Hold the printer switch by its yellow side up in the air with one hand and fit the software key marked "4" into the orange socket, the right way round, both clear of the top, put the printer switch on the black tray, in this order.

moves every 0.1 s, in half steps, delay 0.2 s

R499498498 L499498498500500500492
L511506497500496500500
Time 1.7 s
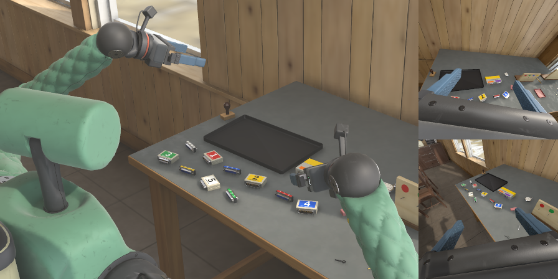C529 R550695564485547587598493521110e588756432 L485667667585539536540498408110e341717677

L530520498498488499500
L552538497496480501500
L571554498493474502500
L582562497493470502500
L584562495493468502500
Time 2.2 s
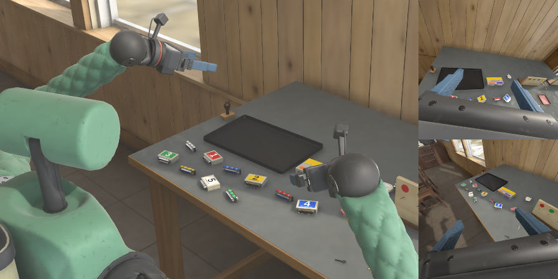C529 R549695564485547587598493521110e588756432 L493673667580541544550496413102e350720680

L586560494493466502500
L586560494493464502500
L584558495493466502500
L582556495491466502500
L582556495491464502500
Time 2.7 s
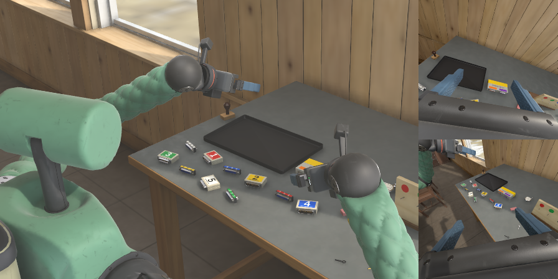C529 R550695563485547587598493521110e588756432 L517690667563546563574491433102e384729683

L585556493493464502500e632528471
L583556493493462502500
L580556494491462502500
L569546496491466502500
L557538496494472500500e580500470
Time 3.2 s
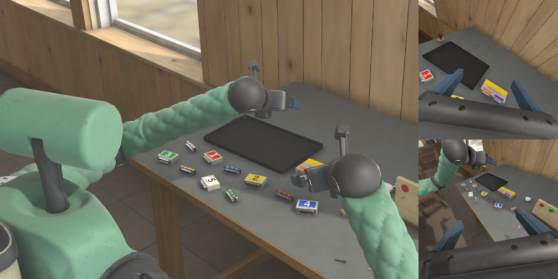C529 R550695563485547587598493521110e588756432 L540707666538553576592489462102e418735677

L549532494494474500500e555442494
L547532496494474500500e543386509
L547534496493472502500e551368503
L549540496491470502500e561384487
L553542495489466501500e574398472
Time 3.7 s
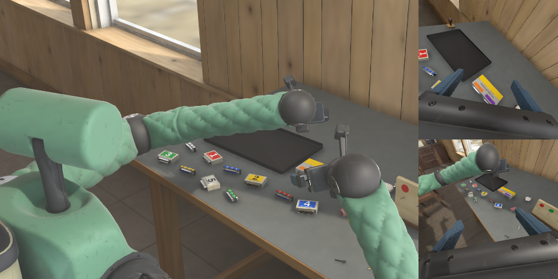C529 R550695563485547587598493521110e588756432 L556718665516557580599489489102e437724674

L553544495489464501500e583416460
Re498506501 L547544496489464501500e583438452
L541544494489462501500e585452446
R496496499 L535544493489462501500e579466444
L531544494489464501500e575478443
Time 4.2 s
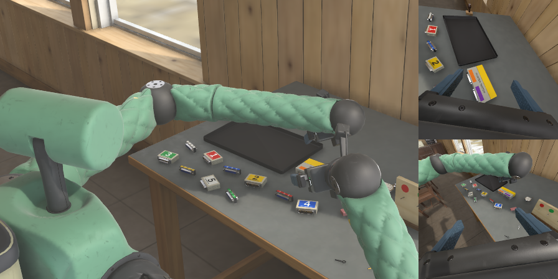C529 R550695563485547587598493521110e588756432 L570731664488564576597491523102e456697667

L524544496491464502500e569486444
L516546496491464502500e566498445
L509544498490462499500e561500448
L502542499492464500500e550506453
L498536499492470500500e544512460
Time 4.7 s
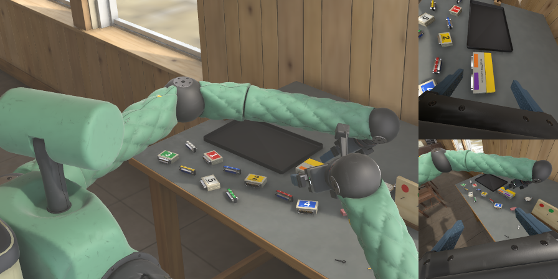C529 R550695563485547587598493521110e588756432 L578744663462569561583497556102e473689653

L496528499494480500500e535514468
L496514499
L497502497500498500500
hold
hold
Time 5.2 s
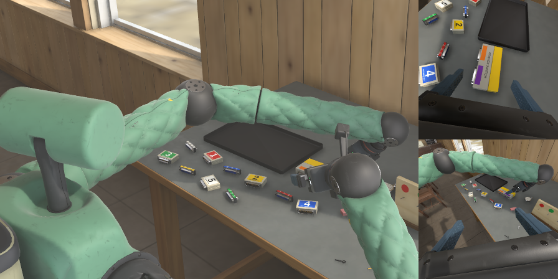C529 R550695563485547587598493521110e588756432 L578752663450572549570500571102e480689647

hold
hold
L496494501
L494494500
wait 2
L496500501498500499494
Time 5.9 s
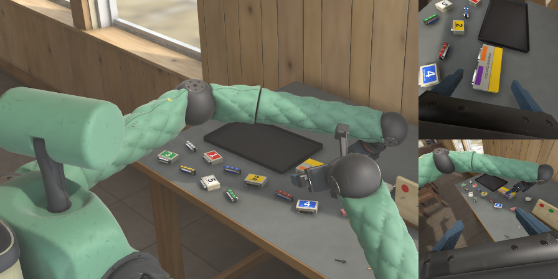C529 R550695563485547587598493521110e588756432 L578751663450571549570500571102e480689647

L490518506e511504489
L484538512e511500489
L481550518e511502489
L478552519e508508492
L481542516
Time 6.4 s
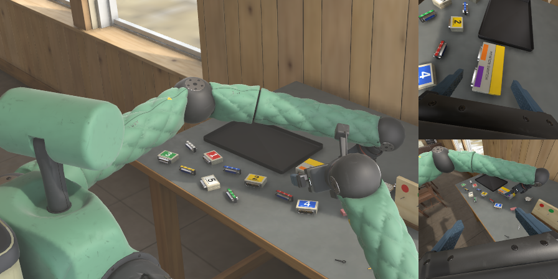C529 R550695563485547587598493521110e588756432 L576757664450572549570500571102e479688648

L487528511
L492512506
hold
hold
L498498499501500498460
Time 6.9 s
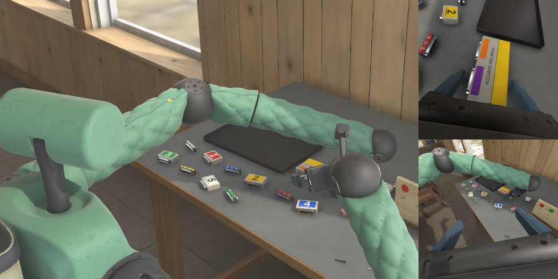C529 R550695563485547587598493521110e589756432 L573766668450572549570500571096e478689649

L498498499501498498460
L496496499498500499460
L496496499498500499460
L496498501500500500490
L498498499500500500490
L498496499500500500490
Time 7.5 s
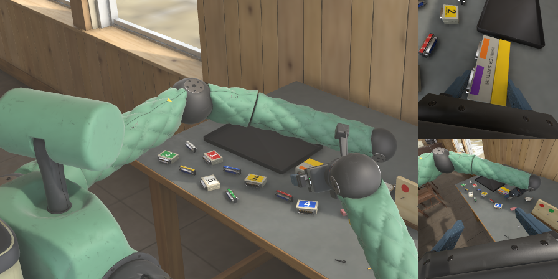C529 R550695563485547587598493521110e589756432 L573766667451572548570500572074e478689649

hold
hold
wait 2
L497484497501502498500
L495468495501506498500
L496452493500514494500
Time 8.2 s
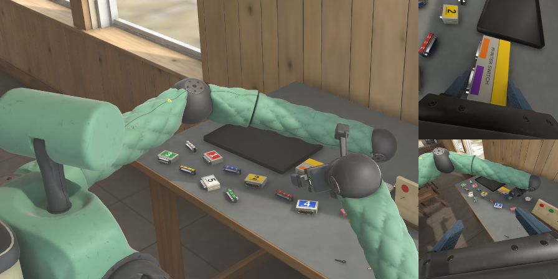C529 R550695563485547587598493521110e589756432 L573766668450572548570500572074e478689649

L496446491501524490500e482464512
L495450488501530488500e473462518
L496456484501534488500e468464518
L496462482500536485500e468470520
R499498502500500500460 L495464480500536485500
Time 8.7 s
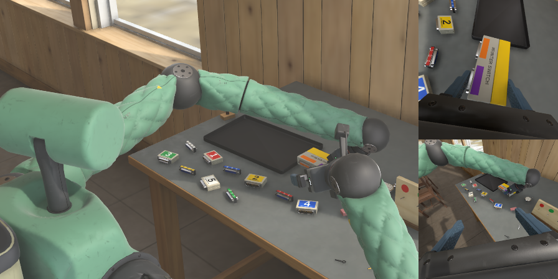C529 R550695563485547587598493521110e588756432 L572755665464575556581495559074e471679654

R503498505499502504460 L492466477500534485500
R509502506496504509460 L491468471500536485500
R520506511491510518469 L492466467500536485500
R530510518489514526500 L489468464502536486500
R534512521487514532500 L486468461502536486500e457486522
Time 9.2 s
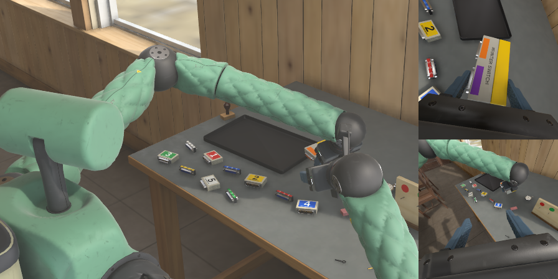C529 R551695564485548587598496519070e588756433 L572747659495577563594483529074e457669662

R534514521487514532500 L484470459500536485500e458486520
R529514522487516532500 L483470454500536485500e458490520
R527514524487516534500 L482472452500536484500e458496520
R523512523485516531500 L481472447500534484500
R521514522485516531500 L478474442500536485500
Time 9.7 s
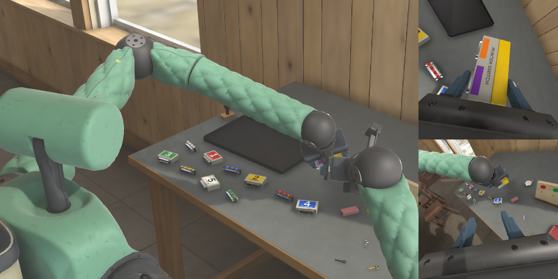C529 R560699569482553583597526505054e589757436 L569739648527575560595470496074e443663668

R519514522487516532500 L477474440502536486500
R517514523487516534500 L475476438502536486500
R513514522487516534500 L473476431500536485500
R509514521485516531500 L471476428500536485500e462510517
R505514522485516531500 L470478428500536485500e465512516
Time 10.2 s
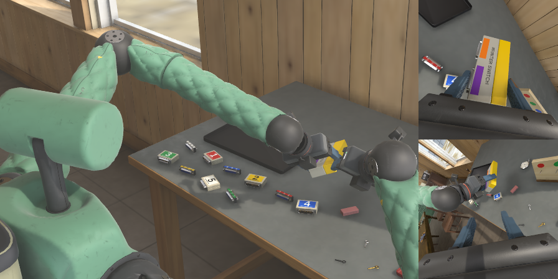C529 R566704576476557579584553487054e589758442 L564733633555569547584458465074e430662673

R502514523487516532500 L467480423500536484500e467516516
R502514523487516534500 L464480418500538484500
R498514522487516534500e494518530 L463480414500538485500
R494514523488516530500e494520531 L462484416500534485500
R491516525488514528500 L462486416500532485500
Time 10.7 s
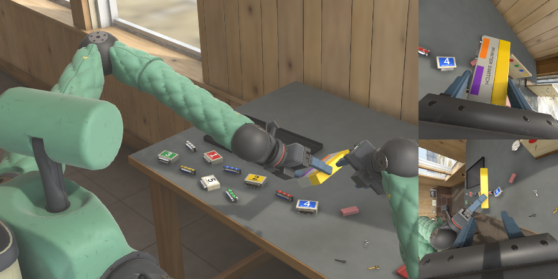C529 R569709582470558575560573468054e589760448 L556728612576560524560447440074e420664677

R490514520490510520500 L471488437501526490500
R492510516494508515500 L480490458500518494500
L489494478499508496500
R497500503
hold
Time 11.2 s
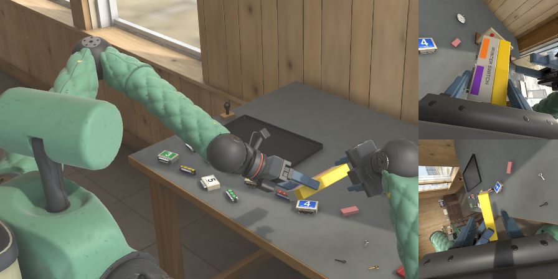C529 R567713587465558574538581455054e588764453 L548725593586552503537443427074e415668679

hold
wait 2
R496494499
R494492498 L496496499
hold
hold
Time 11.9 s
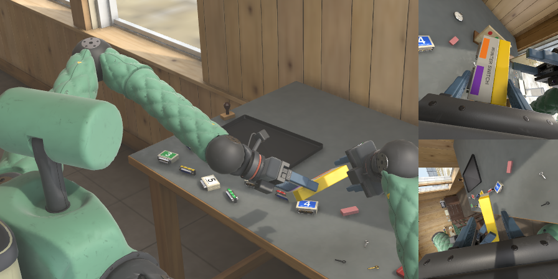C529 R567713588464558574537581454054e588764453 L548725592586551502536442427074e415669679

hold
R490508514500500500496
R485518527 L498498499501502498500
R480526538498498499500
R478528544 L496496501
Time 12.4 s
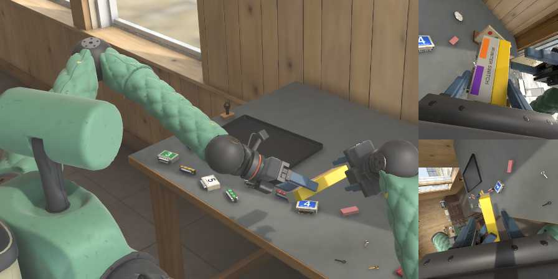C529 R566714590464558574537581454050e588764454 L547725592586551502536442427074e415669679

R480524536
R486514521
R492504508
hold
L498498499
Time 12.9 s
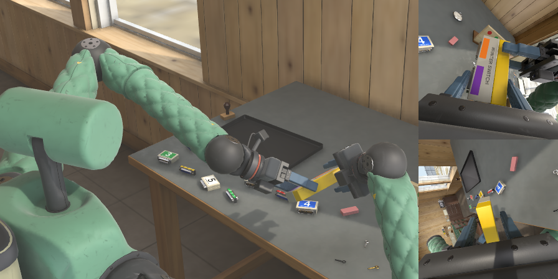C529 R562721598464558573537581454050e586768461 L547725592586551502535442427074e415669680

R498496499500500500460
R498498499500500500460
R498498499500500500460
R496496499500500500474
hold
hold
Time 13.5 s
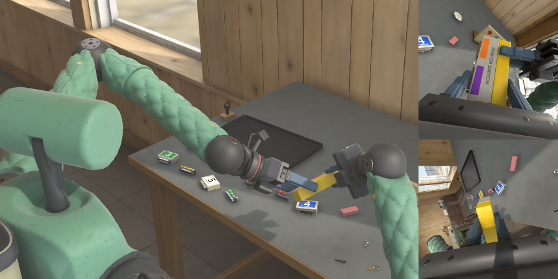C529 R562721598464558573537581454025e586768461 L547725592586551502535442427074e415669679

hold
hold
L498496499500500500522
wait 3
R498496499
hold
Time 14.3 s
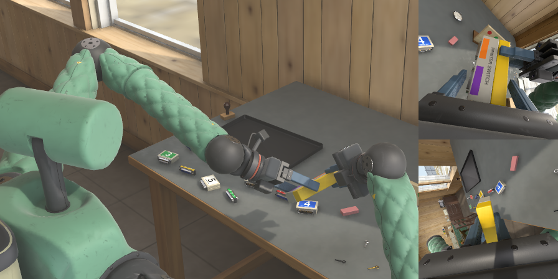C529 R562721598464558573537581454025e586768461 L547725592586551502535442427096e415669679

L493492504
L483484510
L472474521501498502500
L459464539500494506500
R499496498 L458468549498488514500e443450497
R501494496501502498500 L467482555498482522500
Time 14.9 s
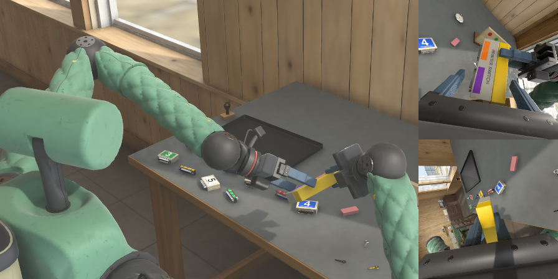C529 R562721598464558573537581454025e586768461 L545722595586551502536443427096e410667680

R506494487502502494500 L481498555501480527482
R512492478502504492500 L491510556500478531500
R515492475503506490500 L500518556500476531500
R515490473501508488500 L506522555500476531500
R514488471501506488500 L510530556500476531500
